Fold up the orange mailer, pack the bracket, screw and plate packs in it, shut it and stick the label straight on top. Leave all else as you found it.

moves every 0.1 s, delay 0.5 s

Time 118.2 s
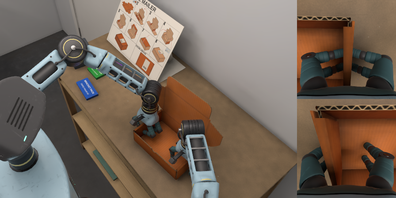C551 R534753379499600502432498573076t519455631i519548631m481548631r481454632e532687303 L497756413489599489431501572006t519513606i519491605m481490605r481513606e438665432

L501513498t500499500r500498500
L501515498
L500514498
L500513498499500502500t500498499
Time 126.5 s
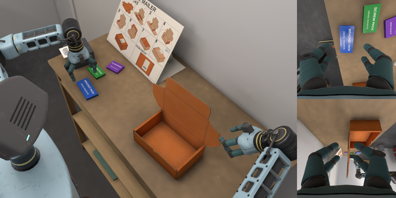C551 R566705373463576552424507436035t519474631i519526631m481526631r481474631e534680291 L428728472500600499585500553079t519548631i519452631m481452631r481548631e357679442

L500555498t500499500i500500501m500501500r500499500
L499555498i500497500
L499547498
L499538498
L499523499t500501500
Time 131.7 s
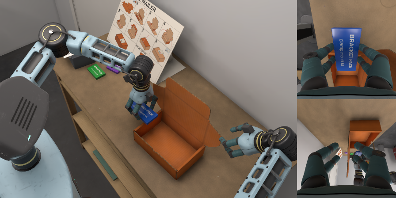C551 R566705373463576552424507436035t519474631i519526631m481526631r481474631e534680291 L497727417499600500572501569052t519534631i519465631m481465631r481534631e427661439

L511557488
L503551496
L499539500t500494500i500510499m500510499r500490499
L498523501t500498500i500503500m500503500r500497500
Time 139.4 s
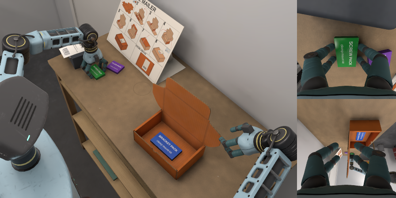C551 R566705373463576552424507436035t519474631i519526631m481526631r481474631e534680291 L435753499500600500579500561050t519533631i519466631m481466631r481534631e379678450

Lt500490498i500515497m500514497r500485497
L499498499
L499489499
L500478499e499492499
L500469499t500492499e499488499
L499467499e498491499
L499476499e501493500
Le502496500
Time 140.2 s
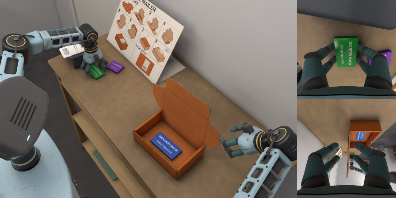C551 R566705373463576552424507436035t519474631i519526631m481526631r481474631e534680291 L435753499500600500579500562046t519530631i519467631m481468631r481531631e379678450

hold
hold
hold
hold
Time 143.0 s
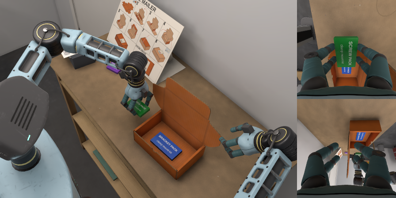C551 R566705373463576552424507436035t519474631i519526631m481526631r481474631e534680291 L493727421500600501573500569046t519530631i519468631m481468631r481531631e420661443

L527543468
L515553481
L505550492
L501539497t500494499i500511499m500510499r500490499
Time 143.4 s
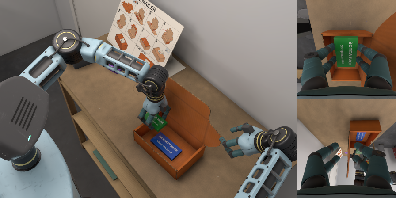C551 R566705373463576553424507436035t519474631i519526631m481526631r481474631e534680291 L509728405499600500573500569046t519530631i519468631m481468631r481531631e438662431

L499523499t500498500i500504500m500503500r500497500
Lt500501500i500499500m500499500r500501500
Lt500503500i500497500m500497500r500503500
Lt500505500i500495500m500495500r500505500
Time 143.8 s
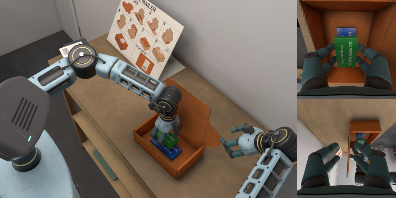C551 R566705373463576553424507436035t519474631i519526631m481526631r481474631e534680291 L516745397499600500573501569046t519530631i519468631m481468631r481531631e446671424

Lt500510500i500491500m500491500r500509500
Lt500507500i500495500m500494500r500507500
Lr500504500
hold
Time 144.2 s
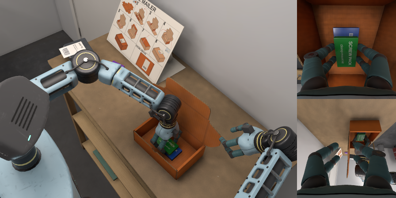C551 R566705373462576553424507436035t519474631i519526631m481526631r481474631e534680291 L516749397500600500573500569050t519532631i519466631m481466631r481533631e447674424

hold
hold
hold
L498500501
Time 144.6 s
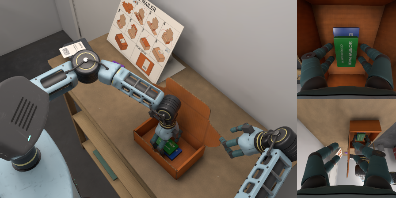C551 R566705373462576553424507436035t519474631i519526631m481526631r481474631e534680291 L516749397500600500573500569065t519541631i519459631m481459631r481540631e447674424

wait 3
L497477501
L496456502
L490443509
L482446516
L472458528
L463472537
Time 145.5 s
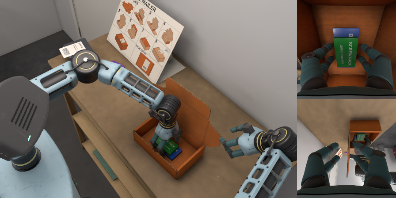C551 R566705373462576553424507436035t519474631i519526631m481526631r481474631e534680291 L516748397500600500573500569065t519541631i519459631m481459631r481540631e447673424

L456485543e457487532
L452493546
L450498547
L449500547t500506500i500494500m500494500r500506500
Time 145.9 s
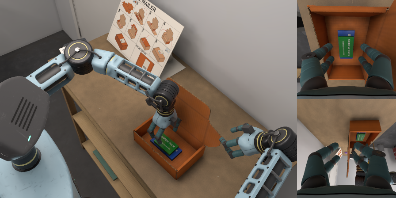C551 R566705373462576553424507436035t519474631i519526631m481526631r481474631e534680291 L512731402501600500573499569065t519541631i519459631m481459631r481540631e440664430

L450501548r500507500
L453500550500499501500t500505500
L460501554500498501500i500497500
L469501559500496501500
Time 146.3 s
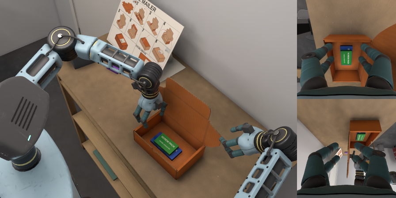C551 R566705373462576553424507436035t519474631i519526631m481526631r481474631e534680291 L497727416501600500573499569065t519541631i519459631m481459631r481540631e424661440

L475501563500495501500m500499500
L478502565501495501500e479505504
L479502565501495501500
L479501565501495501500
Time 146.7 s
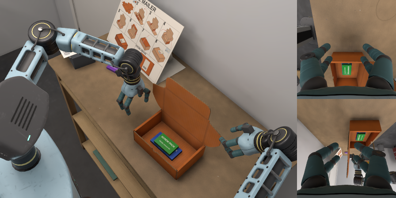C551 R566705373462576553424507436035t519474631i519526631m481526631r481474631e534680291 L482727433501600499572500569076t519546631i519454631m481454631r481547631e407662448

L479500565501495501500
L479501565501495500500
L479501565501495500500
L479501565501495500500
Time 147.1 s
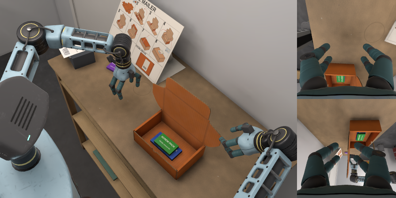C551 R566705373462576553424507436035t519474631i519526631m481526631r481474631e534680291 L475727454501600499568500573077t519547631i519453631m481453631r481547631e398665450

L479501565501495500500
L479501564501495500500
L479501564501494500500
L481501561502495500500
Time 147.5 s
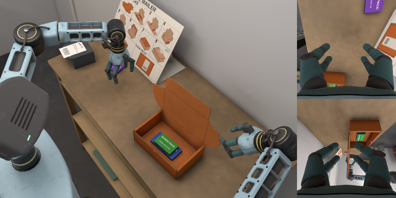C551 R566705373463576553424507436035t519474631i519526631m481526631r481474631e534680291 L467728478500600499564501577077t519547631i519453631m481453631r481547631e395667450

L486500543502496500500
L492500523
hold
hold
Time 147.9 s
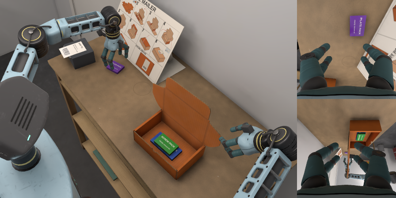C551 R566705373463576552424507436035t519474631i519526631m481526631r481474631e534680291 L460728499500600498559501581077t519547631i519453631m481453631r481547631e400670450

hold
hold
L500521498t500497500i500503500m500504500r500497500
L500542498500501500500t500494500i500509500m500509500r500491500
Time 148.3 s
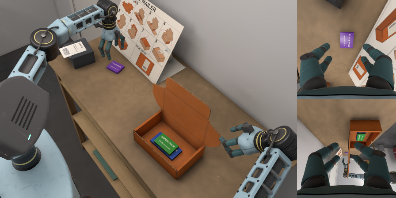C551 R566705373463576552424507436035t519474631i519526631m481526631r481474631e534680291 L458728508501600499557500582077t519547631i519453631m481453631r481547631e407672450

L500555498t500499500i500501500m500501500r500499500
L500555498t500502500i500498500m500497500
L499547498
L498537498
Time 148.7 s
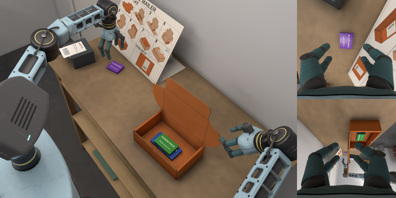C551 R566705373463576552424507436035t519474631i519526631m481526631r481474631e534680291 L458731508500600500557500582074t519545631i519454631m481455631r481546631e407673450

L498523498m500499500
L499511498
hold
Lt500495500i500504500m500504500r500496500
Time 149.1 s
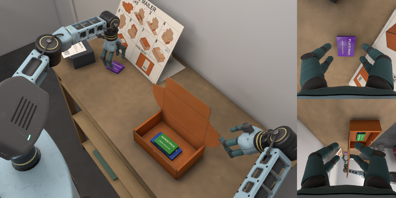C551 R566705373463576552424507436035t519474631i519526631m481526631r481474631e534680291 L458748508500600499557501582074t519545631i519455631m481455631r481545631e409681450

hold
Lt500495500m500504500r500496500
Lt500495500i500504500m500504500r500496500
Lt500495500i500504500m500505500r500496500
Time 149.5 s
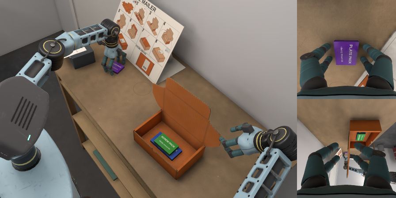C551 R566705373463576552424507436035t519474631i519526631m481526631r481474631e534680291 L458754508500600499557500582075t519546631i519454631m481454631r481545631e410684450

Lt500495500i500504500r500495500
Lt500495500i500505500m500505500r500495500
Lt500495500i500505500m500505500r500495500
Lt500495500i500505500m500505500r500495500
Lt500495500i500505500m500505500r500495500
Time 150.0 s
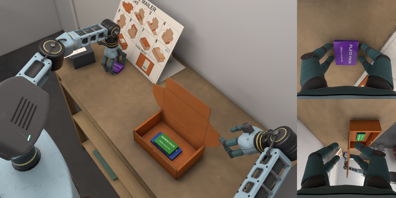C551 R566705373463576552424507436035t519474631i519526631m481526631r481474631e534680291 L458754508500600500557500582065t519539631i519458631m481459631r481541631e410684449

Lt500501500i500505500m500500499r500495500
Lt500498499m500504499r500496499
Lt500494499i500509499m500510499r500491499
Lt500490499i500514498m500516498r500486498
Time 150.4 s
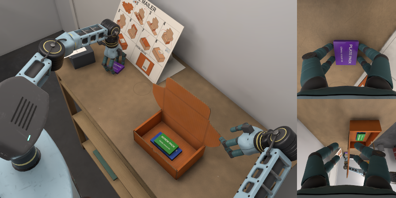C551 R566705373463576552424507436035t519474631i519526631m481526631r481474631e534680291 L458753508500600500557500582055t519534631i519463631m481464631r481535631e410684449

L499498499t500491499m500515498
L499489499
L499478498
L499470498
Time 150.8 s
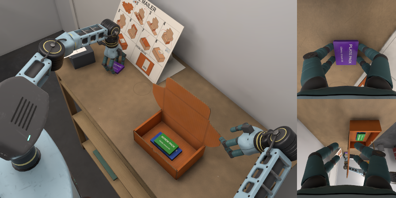C551 R566705373463576552424507436035t519474631i519526631m481526631r481474631e534680291 L458753508500600500557500582052t519533631i519464631m481465631r481533631e410684449

L499467498
L498476498
hold
hold
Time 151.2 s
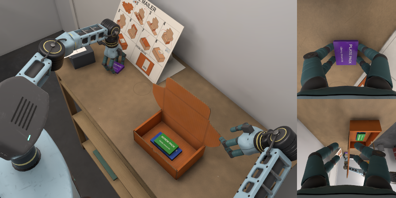C551 R566705373462576552424507436035t519474631i519526631m481526631r481474631e534680291 L458752508500600499557500582050t519532631i519465631m481466631r481533631e409682450

hold
hold
hold
hold
